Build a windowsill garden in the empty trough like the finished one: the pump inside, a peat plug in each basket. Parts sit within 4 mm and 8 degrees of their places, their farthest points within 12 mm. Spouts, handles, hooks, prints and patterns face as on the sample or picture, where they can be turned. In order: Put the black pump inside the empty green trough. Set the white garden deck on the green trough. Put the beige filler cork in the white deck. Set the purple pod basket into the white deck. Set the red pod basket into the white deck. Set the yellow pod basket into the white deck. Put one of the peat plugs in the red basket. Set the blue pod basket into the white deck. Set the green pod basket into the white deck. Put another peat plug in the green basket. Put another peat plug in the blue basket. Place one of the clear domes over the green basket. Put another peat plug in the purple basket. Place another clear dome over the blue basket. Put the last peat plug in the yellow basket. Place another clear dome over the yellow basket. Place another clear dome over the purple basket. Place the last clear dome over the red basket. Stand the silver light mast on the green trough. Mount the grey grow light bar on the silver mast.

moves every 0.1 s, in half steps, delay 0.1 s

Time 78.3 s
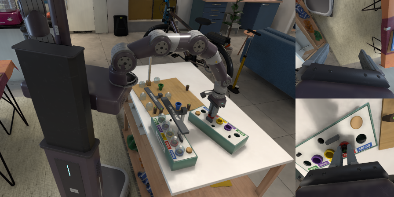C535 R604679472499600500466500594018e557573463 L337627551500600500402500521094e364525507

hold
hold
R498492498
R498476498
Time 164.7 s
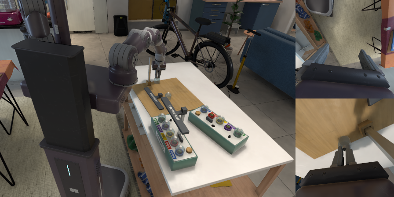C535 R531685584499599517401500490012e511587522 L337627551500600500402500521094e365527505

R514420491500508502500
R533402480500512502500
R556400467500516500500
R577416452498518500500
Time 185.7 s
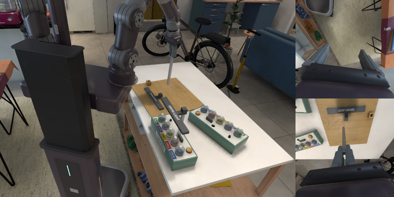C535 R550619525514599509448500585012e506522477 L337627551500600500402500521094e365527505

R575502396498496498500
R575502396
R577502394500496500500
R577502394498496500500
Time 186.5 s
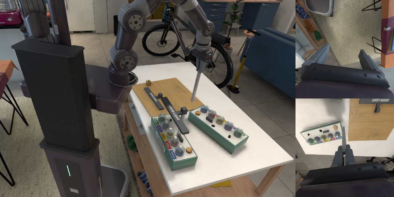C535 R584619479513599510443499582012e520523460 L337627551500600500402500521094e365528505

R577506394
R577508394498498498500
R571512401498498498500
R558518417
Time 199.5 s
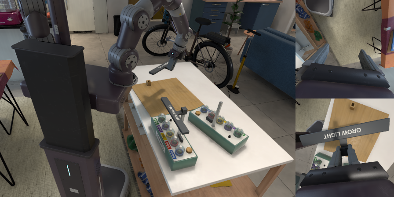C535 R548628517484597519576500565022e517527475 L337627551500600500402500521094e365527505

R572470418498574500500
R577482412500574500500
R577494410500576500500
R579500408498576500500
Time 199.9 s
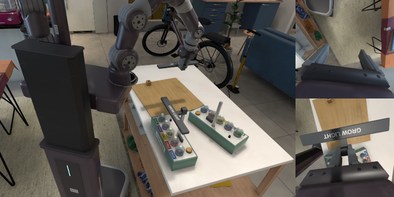C535 R561624502494597524597501522022e518523464 L337627551500600500402500521094e365528505

R581502406498574500500
R583502402498574498500
R585502398498572498500
R585502396498570498500
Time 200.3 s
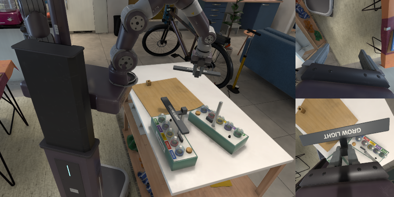C535 R578624482507597523595501468022e524525456 L337627551500600500402500521094e365528505

R585506396498568500500
R585510396498562500500
R577514408500550498500
R562520423500540498500
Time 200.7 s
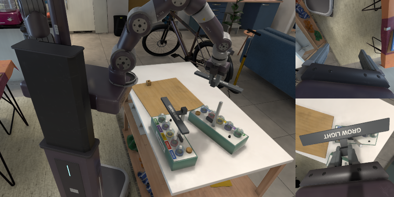C535 R598625459516597517568502427022e532530449 L337627551500600500402500521094e365528505

R536526452498524498500
R513530479498510498500
R502520494
hold
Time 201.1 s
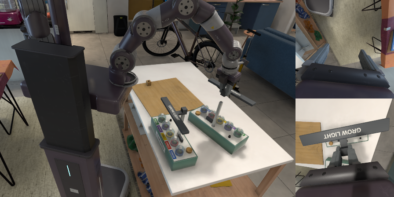C535 R603630453518597514560501420022e536534446 L337627551500600500402500521094e365528505

hold
hold
R500514500498502502500
R498526502496502504500
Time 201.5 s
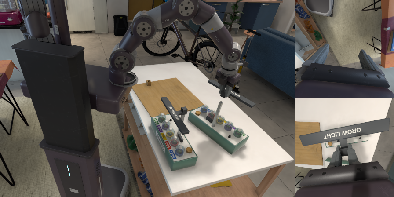C535 R603631453518597514559500420022e537535447 L337627551500600500402500521094e365527505

R498532502496500502500
R498534500
R498534498
R498534498
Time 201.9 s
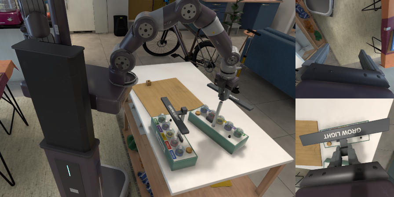C535 R603637454517598511559499419022e540538447 L337627551500600500402500521094e365527505

R498526498
R500516498
R498514498
R498512500
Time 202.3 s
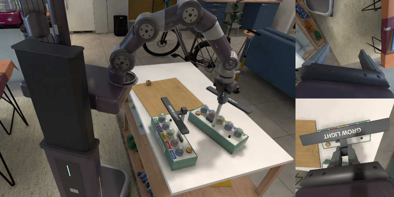C535 R603641453518598512559499419022e541540447 L336627551500600500402500521094e365527505

hold
hold
R498522500
R498532498
R498532498
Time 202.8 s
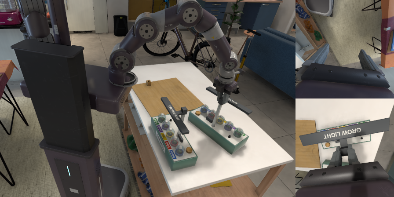C535 R603643453518598512559499419022e542541447 L336627551500600500402500521094e365527505

R498530500
R498526500
R498524500
hold
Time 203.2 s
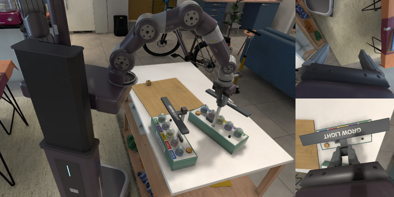C535 R603645453518598512559499419022e543542447 L336627551500600500402500521094e365527505

hold
R496516498
R496512498
R498508500
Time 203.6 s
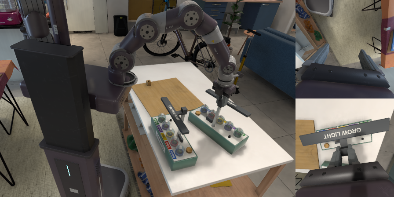C535 R603645453518598512559499419022e543542447 L336627551500600500402500521094e365528505

R498506500
hold
R496504498
hold
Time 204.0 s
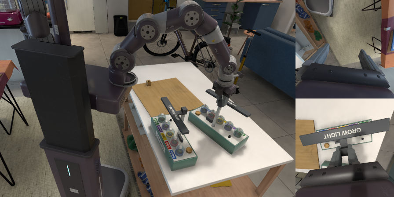C535 R603645453518598512559499419022e543542447 L337627551500600500402500521094e365528505

hold
R498506498500500502538
hold
R498502500
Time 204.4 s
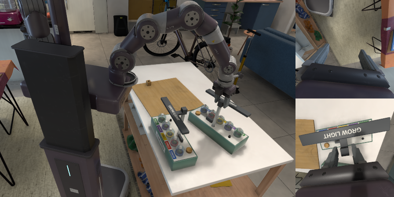C535 R603646453517598512559499419060e543543447 L337627551500600500402500521094e365528505

hold
R498498500
R498488498
R498472498
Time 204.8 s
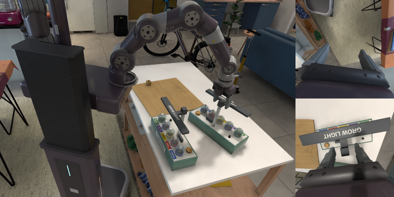C535 R603645453517598512559500419060e543542447 L337627551500600500402500521094e365527505

R494450500
R488432499
R468432498
R446446497
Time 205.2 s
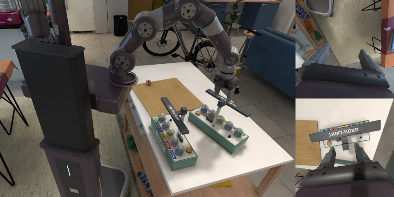C535 R600632453517598512559499419060e536533447 L337627551500600500402500521094e365527505

R426468496
R412486496
R404500495502500502500
R406512495
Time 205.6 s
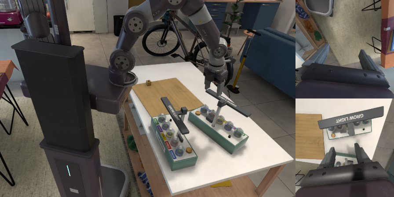C535 R583627453518598512559499419060e522524447 L337627551500600500402500521094e365527505

R432520497
R462522498
R484518499
hold
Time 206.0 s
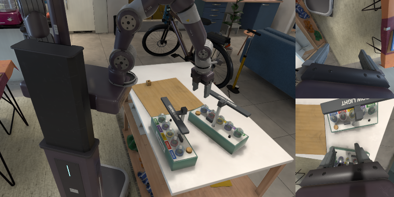C535 R573631452517598513559500419060e518522447 L337627551500600500402500521094e365527505

R500504498500500502500
hold
hold
R498502500
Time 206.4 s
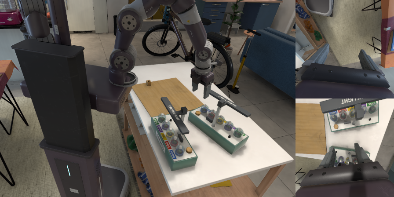C535 R573631452516598513559501419060e519523447 L337627551500600500402500521094e365527505

hold
hold
hold
hold
